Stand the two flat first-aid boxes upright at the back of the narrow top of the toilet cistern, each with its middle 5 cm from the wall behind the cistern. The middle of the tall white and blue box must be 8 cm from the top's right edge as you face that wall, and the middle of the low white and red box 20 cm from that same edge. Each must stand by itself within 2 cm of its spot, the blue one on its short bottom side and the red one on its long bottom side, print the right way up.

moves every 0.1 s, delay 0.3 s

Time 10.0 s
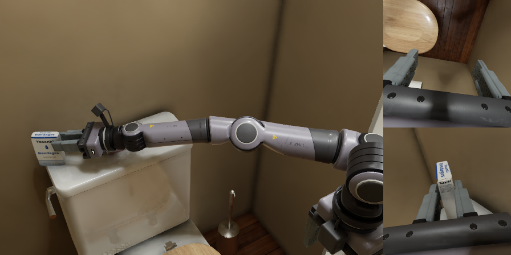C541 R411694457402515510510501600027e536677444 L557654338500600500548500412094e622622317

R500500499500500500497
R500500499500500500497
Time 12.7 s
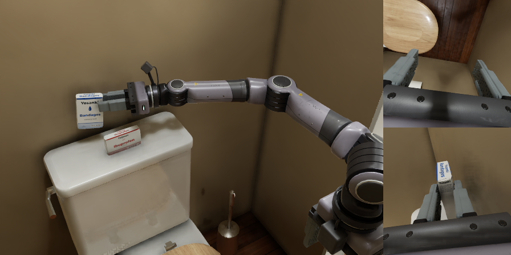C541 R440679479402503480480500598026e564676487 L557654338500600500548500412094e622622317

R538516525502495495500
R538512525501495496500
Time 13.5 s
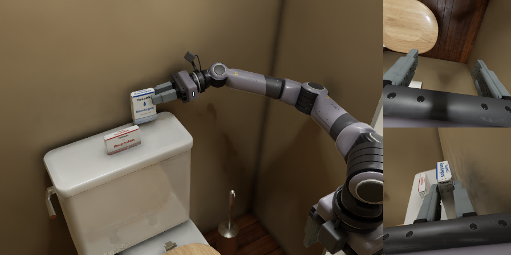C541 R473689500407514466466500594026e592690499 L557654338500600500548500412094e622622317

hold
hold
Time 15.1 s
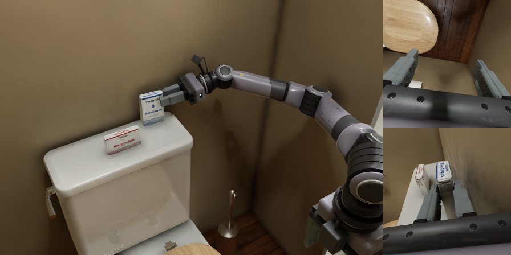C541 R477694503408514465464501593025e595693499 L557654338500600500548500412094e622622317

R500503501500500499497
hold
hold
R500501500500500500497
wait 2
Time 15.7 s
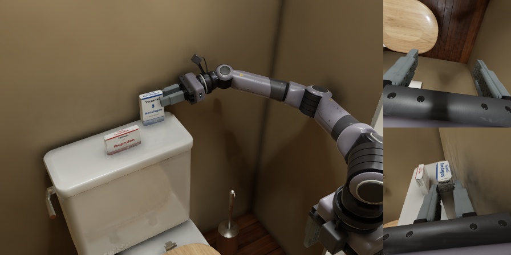C541 R477694503408514464464501593025e595693499 L557654338500600500548500412094e622622317

R500501500500500500497
R500500500
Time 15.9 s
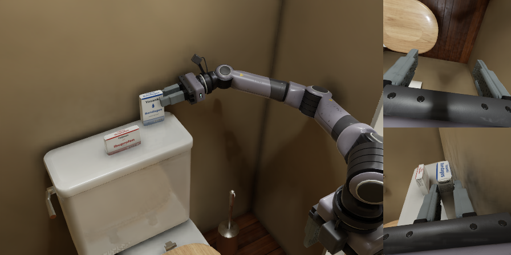C541 R477694503408514464464501593025e595693499 L557654338500600500548500412094e622622317

hold
hold
R500500500500500500497
R500500500500500500515
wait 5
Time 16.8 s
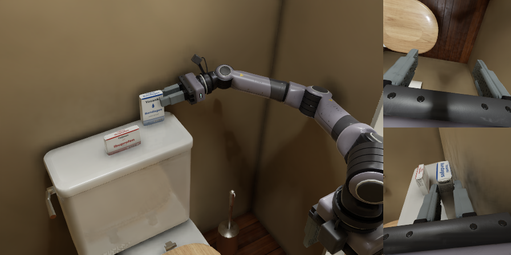C541 R477694503408514464464501593025e595693499 L557654338500600500548500412094e622622317

R500499500
R500493500501500499500
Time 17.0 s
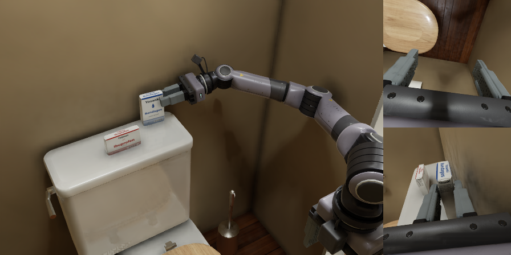C541 R477694503408514464464501593039e595693499 L557654338500600500548500412094e622622317

R499484500501500498500
R497473496502499496500
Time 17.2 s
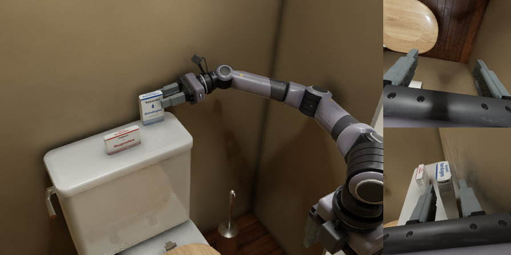C541 R477694503408514464464501593040e595693499 L557654338500600500548500412094e622622317

R494466493502499495500
R489469487504498493500
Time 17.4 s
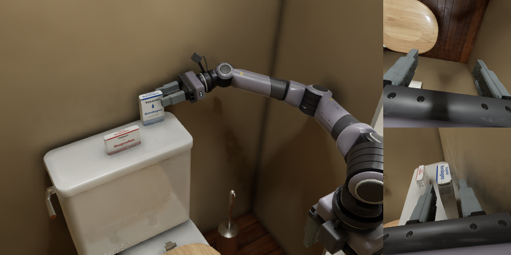C541 R477692503408515464464501593040e595693499 L557654338500600500548500412094e622622317

R484478482505498490516
R478490474507497486500
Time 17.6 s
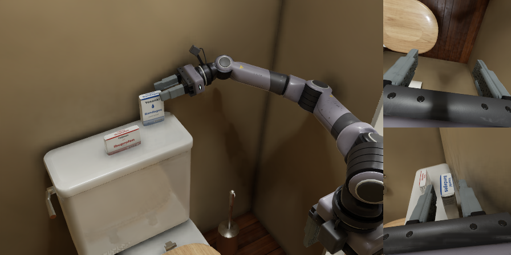C541 R476685502409519464463500593040e594689500 L557654338500600500548500412094e622622317

R475500468509496483500
R473511462511496480500
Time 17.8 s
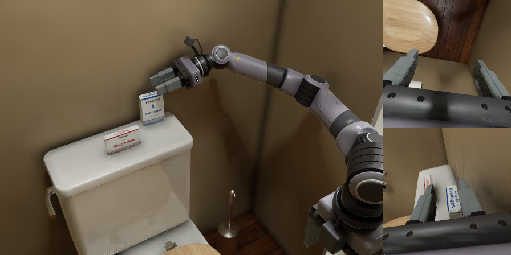C541 R473679499411525463462500592040e591684499 L557654338500600500548500412094e622622317

R473518460512496478500
R476523462511496479500
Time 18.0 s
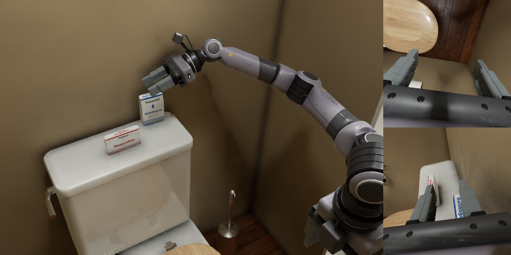C541 R468677493416538462459499591052e583679497 L557654338500600500548500412094e622622317

R481524468509496482500
R487521479507497488500
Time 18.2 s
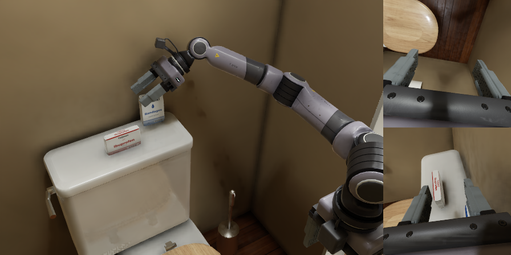C541 R462681484424554463455499590056e572677492 L557654338500600500548500412094e622622317

R492516489504498494500
R496509497
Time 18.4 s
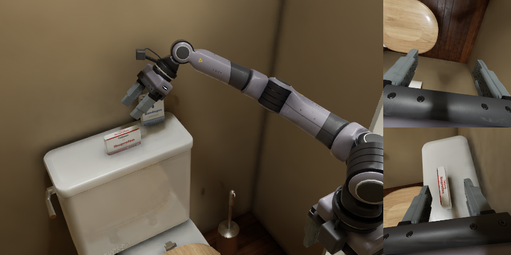C541 R457686476435568465452500588056e561676484 L557654338500600500548500412094e622622317

hold
R500500500
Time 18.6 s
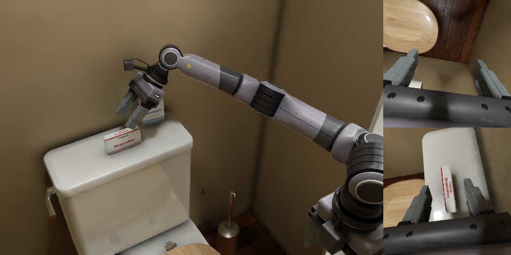C541 R455690472442574467450500587056e554674478 L557654338500600500548500412094e622622317

hold
R499502500
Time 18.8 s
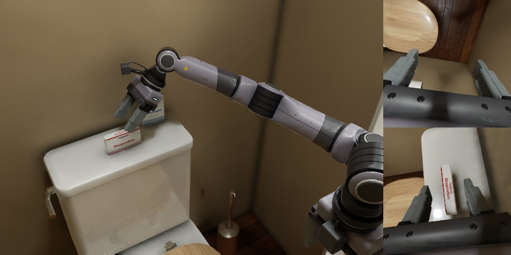C541 R454692471443575467450500587056e552674476 L557654338500600500548500412094e622622317

R496508497500501500500
R492516495
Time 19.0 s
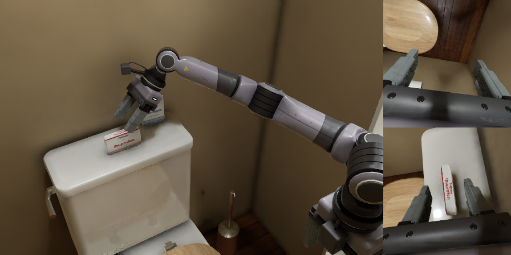C541 R454692471442575467450500587056e552674476 L557654338500600500548500412094e622622317

R490521494500501500500
R489523493
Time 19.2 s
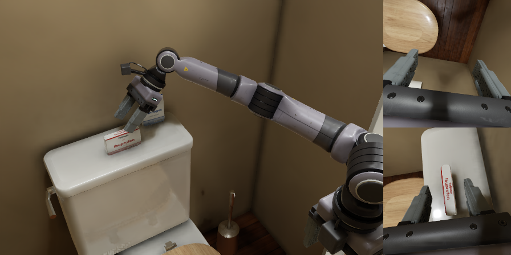C541 R454693471442575467450500587056e552674476 L557654338500600500548500412094e622622317

R491520495500501500500e496502495
R493514496
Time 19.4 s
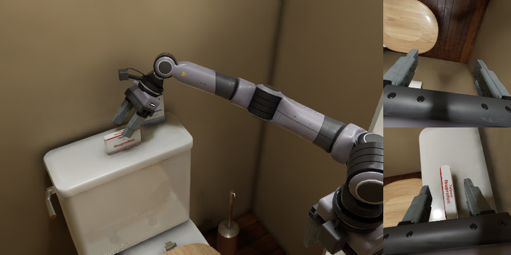C541 R452697470442575468451500587056e552675475 L557654338500600500548500412094e622622317

R497506499
R499502499
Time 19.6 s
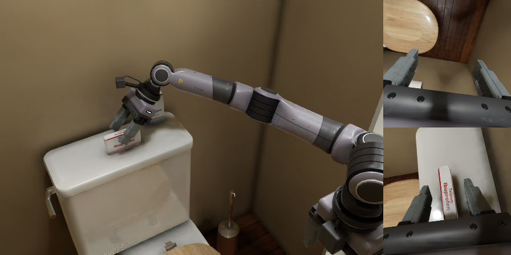C541 R449702469442575468452500587056e551677474 L557654338500600500548500412094e622622317

hold
R500500500500500500465
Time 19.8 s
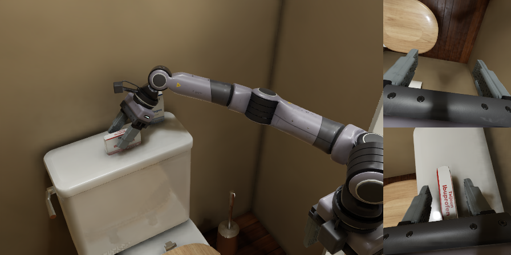C541 R448704468442575468452500588056e550677473 L557654338500600500548500412094e622622317

hold
hold
hold
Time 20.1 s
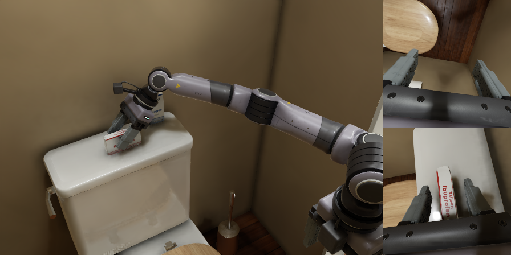C541 R448705468442575468452500588056e550677473 L557654338500600500548500412094e622622317

hold
hold
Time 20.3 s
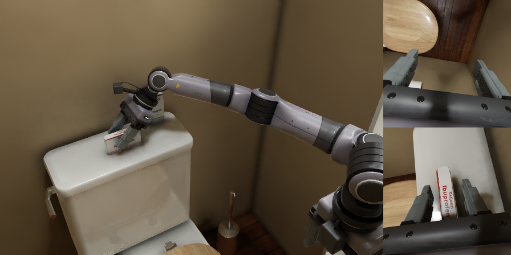C541 R448705468442575468452500588035e550677473 L557654338500600500548500412094e622622317

R500499500500500500495
R501495500
R501491500
R500489500
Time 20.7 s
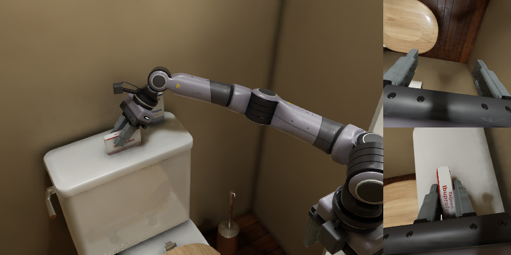C541 R448705468442575468452500588025e550677473 L557654338500600500548500412094e622622317

R500490500
hold
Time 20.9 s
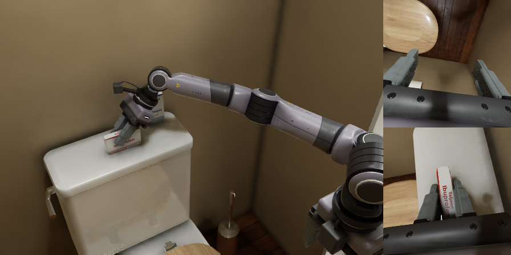C541 R448704468442575468452500588025e550677473 L557654338500600500548500412094e622622317

hold
R499500500
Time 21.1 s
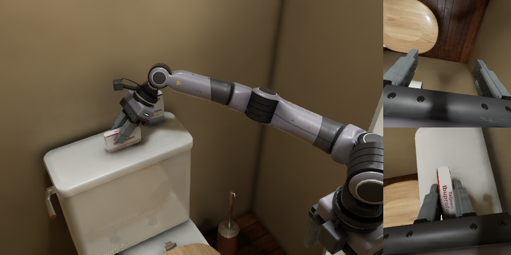C541 R448701468442575468452500588025e549676473 L557654338500600500548500412094e622622317

hold
hold
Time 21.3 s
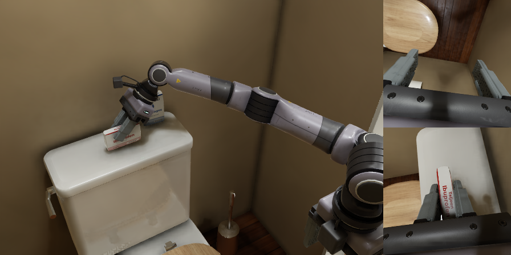C541 R448700468442575468452500588025e549675472 L557654338500600500548500412094e622622317

R498499503501503500506
R496499507502506501500
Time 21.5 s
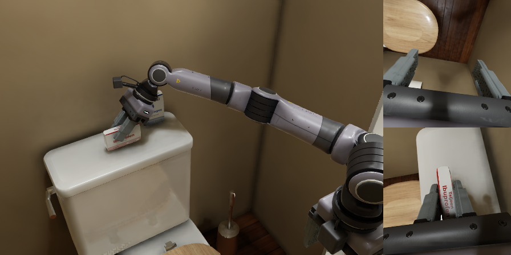C541 R448700468442575468452500588025e549675472 L557654338500600500548500412094e622622317

R493502513504510502500
R490505519505513502500
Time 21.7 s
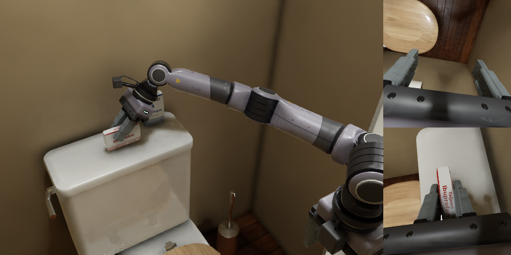C541 R448700468442575468452500588025e549675472 L557654338500600500548500412094e622622317

R488504521505514502500
R487501522505514502500
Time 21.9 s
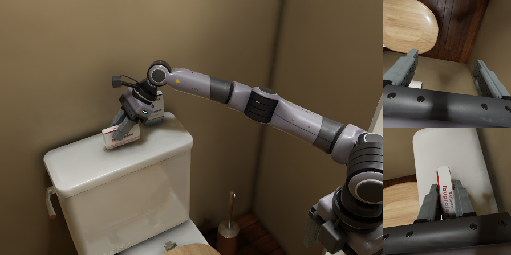C541 R447700469440575472456498590025e549675472 L557654338500600500548500412094e622622317

R489502519504510501500
R493506513503507501500
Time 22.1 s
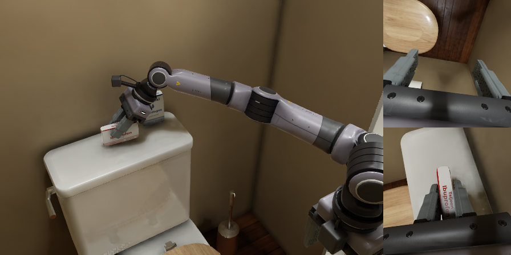C541 R445701474437575481465494593025e549675472 L557654338500600500548500412094e622622317

R496508507
R499508503
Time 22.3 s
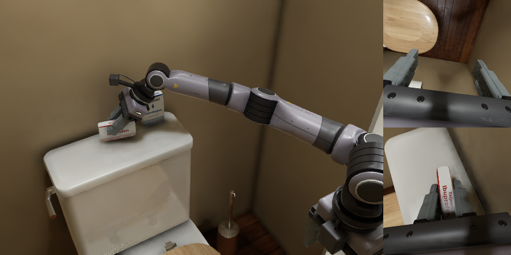C541 R442701479434575491475490596025e548675471 L557654338500600500548500412094e622622317

R500505500
hold
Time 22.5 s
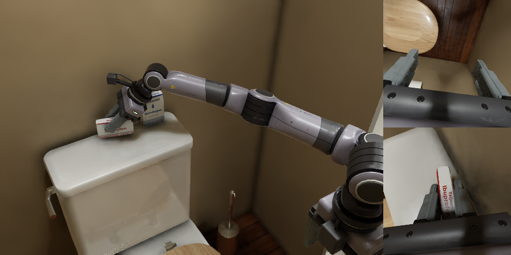C541 R441702482433574496480488597025e547675469 L557654338500600500548500412094e622622317

hold
R500501500500501500525
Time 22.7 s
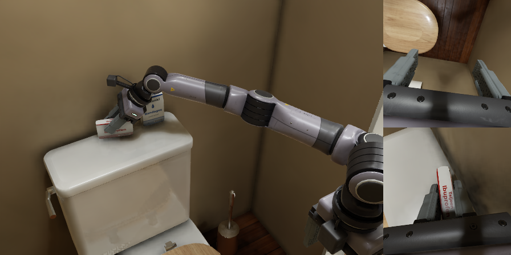C541 R441704482433574497481487597025e547675469 L557654338500600500548500412094e622622317

hold
hold
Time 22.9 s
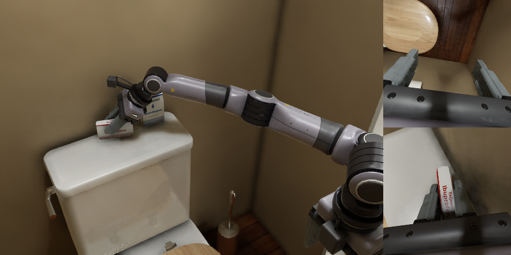C541 R441704482433574497481487597025e547675469 L557654338500600500548500412094e622622317

hold
hold
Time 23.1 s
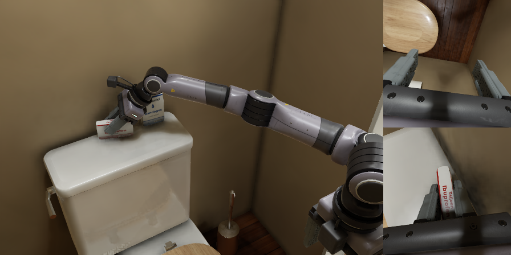C541 R441704482433574497482487597025e547675469 L557654338500600500548500412094e622622317

hold
R500496500
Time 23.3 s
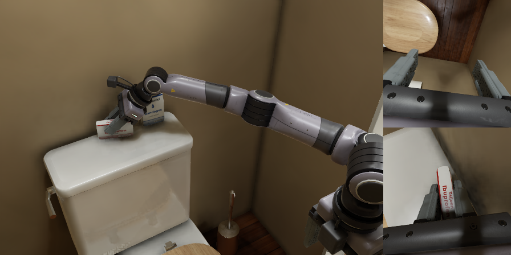C541 R441705482433574498482487597040e547676469 L557654338500600500548500412094e622622317

R501490499
R503481499
